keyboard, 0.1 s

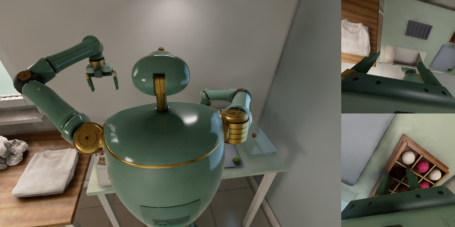R 205 840 1008, 0 100 1, -81 -1 59, 42. L -348 458 830, 0 100 0, 100 0 9, 110. Base. Camera 891, -2 61 79, 100 3 0

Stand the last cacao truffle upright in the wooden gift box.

R> d6 r10 s7
